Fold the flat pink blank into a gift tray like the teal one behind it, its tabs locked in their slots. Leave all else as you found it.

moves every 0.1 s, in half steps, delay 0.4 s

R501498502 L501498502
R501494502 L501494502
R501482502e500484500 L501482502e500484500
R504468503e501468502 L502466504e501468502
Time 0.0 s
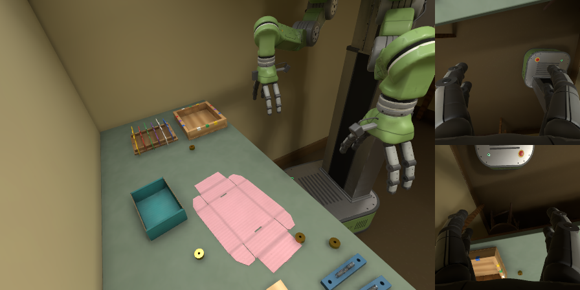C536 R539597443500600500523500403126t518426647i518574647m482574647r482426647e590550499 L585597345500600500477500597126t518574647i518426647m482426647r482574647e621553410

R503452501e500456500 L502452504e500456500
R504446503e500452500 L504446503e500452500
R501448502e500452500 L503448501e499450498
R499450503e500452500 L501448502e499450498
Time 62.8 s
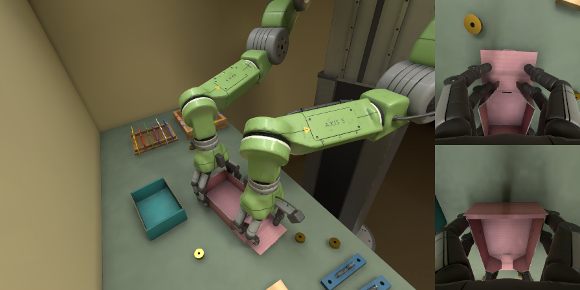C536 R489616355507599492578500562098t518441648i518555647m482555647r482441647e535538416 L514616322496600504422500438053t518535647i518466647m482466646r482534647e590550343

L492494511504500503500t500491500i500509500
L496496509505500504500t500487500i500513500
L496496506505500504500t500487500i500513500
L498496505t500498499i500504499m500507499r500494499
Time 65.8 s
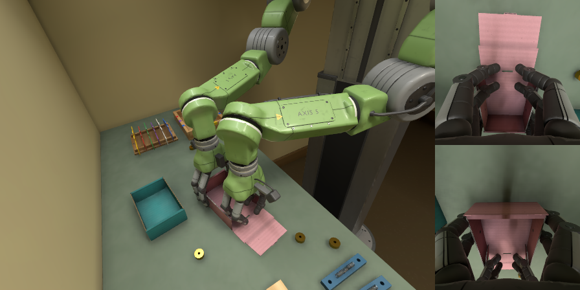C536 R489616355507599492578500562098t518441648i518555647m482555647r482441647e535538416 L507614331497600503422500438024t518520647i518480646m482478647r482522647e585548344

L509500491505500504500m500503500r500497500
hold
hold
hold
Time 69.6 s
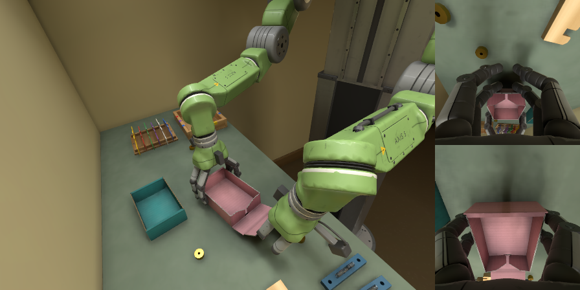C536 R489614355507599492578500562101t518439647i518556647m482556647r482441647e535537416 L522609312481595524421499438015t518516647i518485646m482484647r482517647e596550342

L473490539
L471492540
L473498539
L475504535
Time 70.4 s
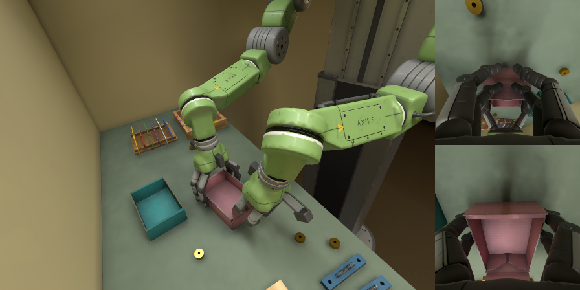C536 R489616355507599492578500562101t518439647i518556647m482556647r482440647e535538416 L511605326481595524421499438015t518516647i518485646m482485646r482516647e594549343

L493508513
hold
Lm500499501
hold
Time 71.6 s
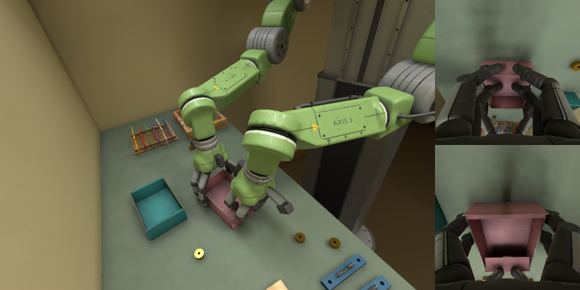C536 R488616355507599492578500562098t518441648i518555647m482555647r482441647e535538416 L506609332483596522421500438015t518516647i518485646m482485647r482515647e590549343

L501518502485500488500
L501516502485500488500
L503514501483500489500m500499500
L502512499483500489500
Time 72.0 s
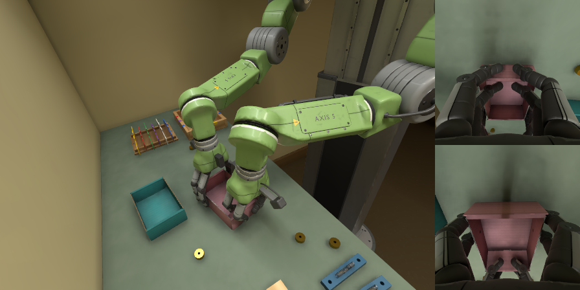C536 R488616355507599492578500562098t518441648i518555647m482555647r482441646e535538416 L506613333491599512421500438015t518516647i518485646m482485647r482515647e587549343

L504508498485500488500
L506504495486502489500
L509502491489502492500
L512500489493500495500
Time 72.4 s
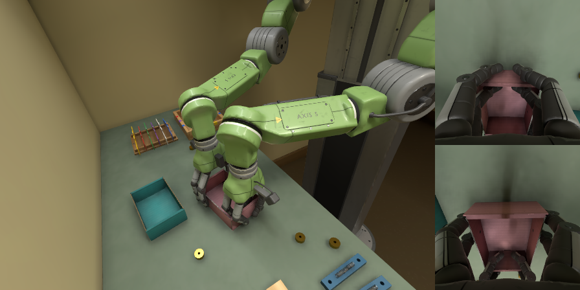C536 R489616355507599492578500562098t518441648i518555647m482555647r482441647e535538416 L506616332499600501421500438015t518516647i518485646m482484647r482515647e583548344

L515498486
L515498486
L513496486
L511496490m500500501
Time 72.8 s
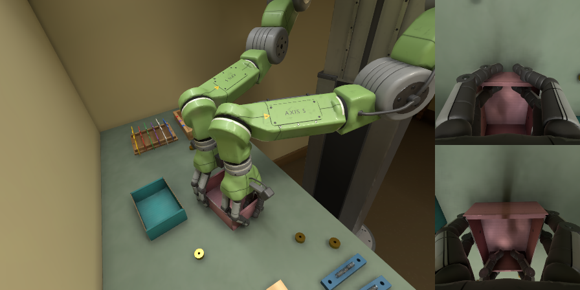C536 R489616355507599492578500562098t518441648i518555647m482555647r482441647e535538416 L506616332505600493421500439015t518516647i518485646m482484647r482515647e579548344

L510496493m500501500
L506500495r500501500
L504506495
L501502502497500504500
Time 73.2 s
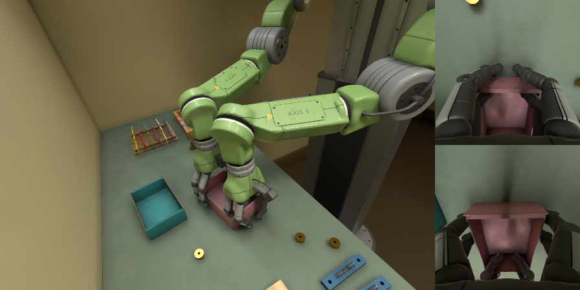C536 R489616355507599492578500562098t518441648i518555647m482555647r482441647e535538416 L508616329506599492421500439015t518516647i518485646m482484647r482515647e580548344

R498502505501500502500 L496494506495500512500t500501500i500499500m500499500r500501500
L494482505493500522500t500506500i500493500m500493500r500507500
L494474501490502530500t500510500i500489500m500487499r500513500
R501500502 L494472496486502534500i500491500r500510500
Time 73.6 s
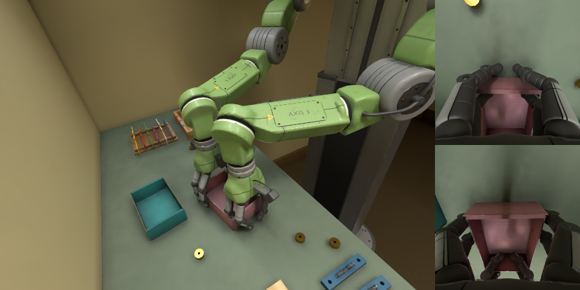C536 R489616354507599491578500562098t518441648i518555647m482555647r482441647e535538416 L508616329506599492421500439015t518516647i518485646m482484647r482516647e581548344

L495474496486502534500m500495500r500505500
L500478496484496531500
L505484497485488528500r500499500
L510492497488482520500m500501500
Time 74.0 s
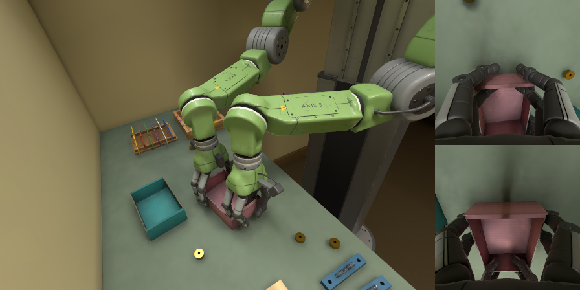C536 R489616355507599492578500562098t518441648i518555647m482555647r482441647e535538416 L506613329490598485422483440030t518523647i518477647m482476646r482524647e588549346

L513500495494478510500
L512504494498482501500
L510506493
L508510494499500498500
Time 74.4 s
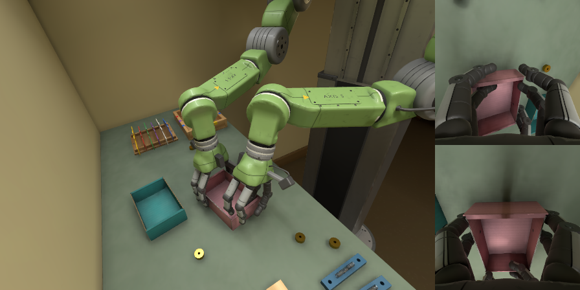C536 R489616355507599492578500562098t518441648i518555647m482555647r482441647e535538416 L506609328471592474431461439036t518526647i518474647m482473647r482526647e600551347

L509516495
L509520495499504498500
L509524495
L510526497m500500501
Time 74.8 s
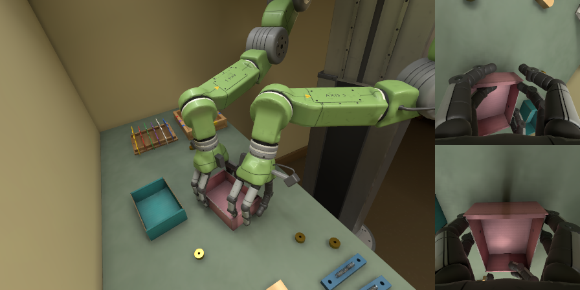C536 R489616355507599492578500562098t518441648i518555647m482555647r482441647e535538416 L507609327472591470438459433036t518526647i518474647m482474646r482526647e602551347

L508526498
L508526498m500499501r500497501
Lm500498501r500496501
Lr500495502
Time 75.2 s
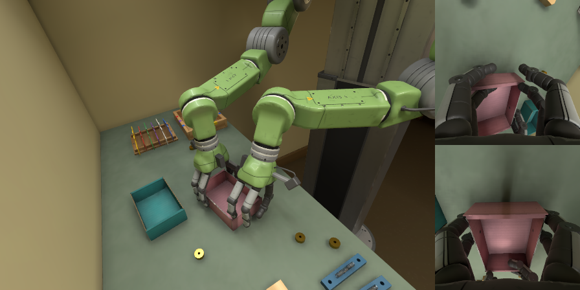C536 R489616355507599492579500562098t518441648i518555647m482554647r482441647e535538416 L507610327470591471438458434036t518526647i518474647m482475646r482528646e602551347

Lm500497501r500494502
hold
L504514500503494492500m500497501r500493502
Rt500508501i500480500m500480500r500525501 L501500506502486490500
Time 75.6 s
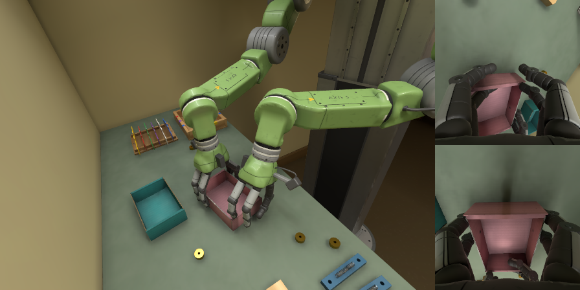C536 R489616355507599492579500562098t518441648i518555647m482554647r482441647e535538416 L507611327469590470439457434036t518526647i518474647m482476646r482529646e603551347

Rt500504501i500491501m500491501r500511502 L495490507506490486500m500497501r500492501
Rt500499500i500501500m500500501r500499500 L492484506515504481500m500499500r500492500
Rm500501500r500499500 L494476505522514477500m500501499
Rt500498500i500501500m500501500r500498500 L496470506526518476500r500499499
R503488501497500504500t500498500i500501500m500501500r500498500 L499472507525520474500r500503499
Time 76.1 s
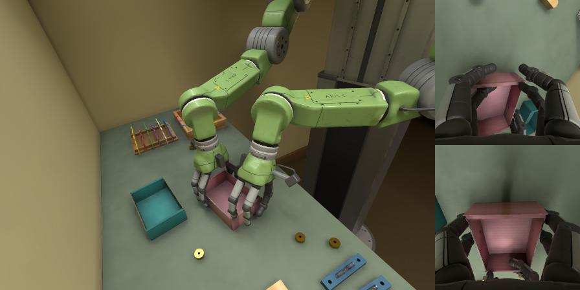C536 R489616355507599492579500562099t518440648i518555647m482555647r482441647e535538416 L507610328472591469442458431036t518526647i518474647m482473647r482528648e602551347

R504470503496500506500t500496500i500503500m500503500r500496500 L501476506525520474500m500501500r500504499
R500446504495500507500t500492499i500511500m500511500r500492500 L503478505518514482500t500505500i500495500m500495500r500509500
R499428507496500509500t500495499i500505500m500506500r500498500 L504480503507508496500t500501500i500499500m500499500r500502500
R496418513496502509500i500506499m500506499r500498500 L507476501502504504500t500505500i500495500m500495500r500506500
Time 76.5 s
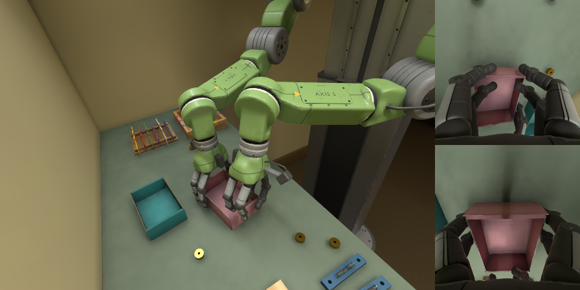C536 R488616355506599492578500562103t518438648i518557647m482557647r482439647e535538416 L506605330485598485430479432036t518526647i518474647m482474647r482522647e594550346

R495418521495502507500t500498499 L509468500499502507500t500501500i500499500m500499500r500501500
R489430531495500507500t500496500i500507500m500507500r500494500 L510462497500502509500t500506500i500494500m500494500r500507500
R483446540496500509500t500495500i500508500m500508500r500493500 L514464497500502509500t500502500i500499500m500499500r500501500
R481468541496500509500 L515468494499502507500t500505500i500494500m500494500r500506500
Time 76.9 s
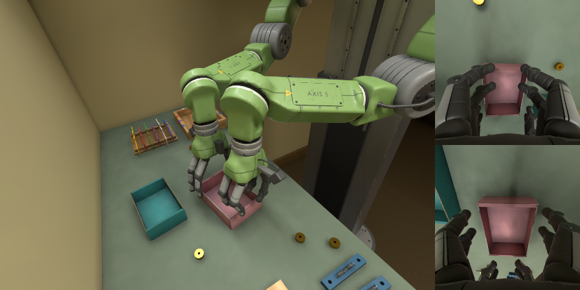C536 R488604356501599488578507562117t518431647i518565647m482565647r482433647e539536420 L507602331493600496423492437041t518528647i518472647m482472647r482528647e587547345

R483486536495500507500 L518472495499502507500t500509500i500490500m500490500r500510500
R490496523498500505500 L520480494499502507500t500514500i500485500m500485500r500515500
L518486495499502507500t500517500i500483500m500483500r500517500
L512492496501502506500
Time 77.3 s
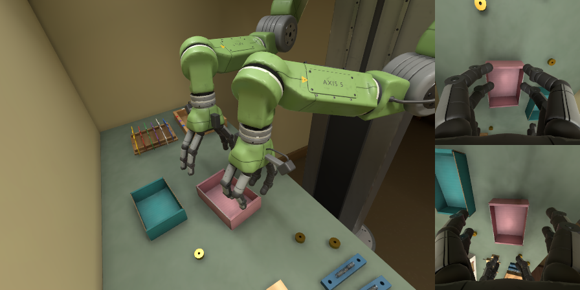C536 R485591363494599484578514561126t518427647i518573647m482573647r482427646e543533425 L509594330487599496422487438049t518533647i518468647m482468647r482532647e591547345

R502500499500500500500
hold
hold
Lm500499500
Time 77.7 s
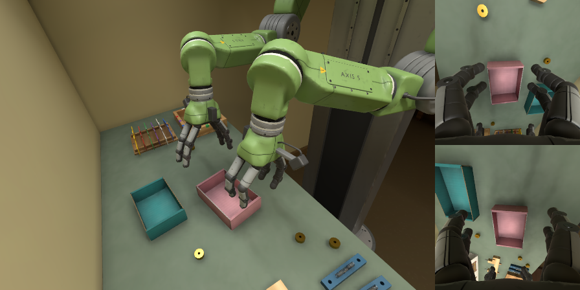C536 R483590366492598483578517561126t518426647i518574647m482574647r482426647e546532428 L512590329482598496422483440082t518549647i518452647m482452647r482548647e596547346

Lr500501500
hold
hold
hold
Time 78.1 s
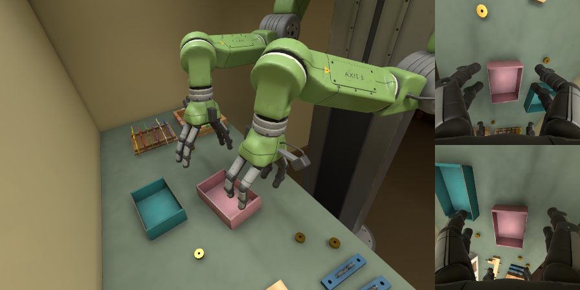C536 R483590366492598483578517561126t518426647i518574647m482574647r482426647e546532428 L512590329481598496422483440090t518553647i518448647m482448647r482552647e597547346

hold
hold
hold
hold
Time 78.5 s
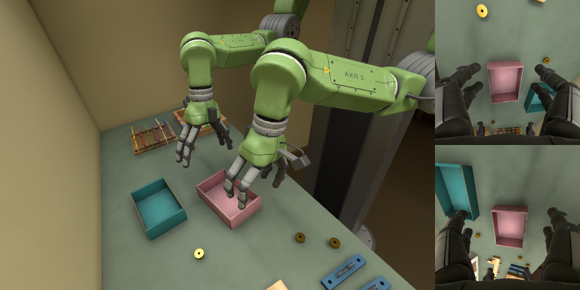C536 R483590366492598483578517561126t518426647i518574647m482574647r482426647e546532428 L512590329481598496422483440090t518553647i518448647m482447647r482553647e597547346

done
